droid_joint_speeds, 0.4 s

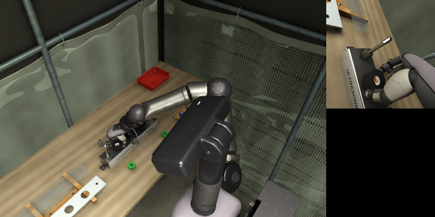R joints 146 42 36 115 -74 -34 26, 497 -87 61, 0 -1 -100, 85 53 0, 24, tips 12 14 104, 14 62 106, 5 38 53, -8 36 47. Torso joints 648. Base. Camera -95 355 977, 44 -55 -71, -79 -62 -1

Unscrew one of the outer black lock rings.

[-0.88, 0.08, 0.89, -0.78, 1.05, -0.99, -2.61, 0.89, 0.000, 0.000, 0.000, 0.000, 0.000, 0.000, 0.000, 0.000, 0.000, 0.000, 0.000, 0.000, -0.002, 0.000, 0.000, 0.000]
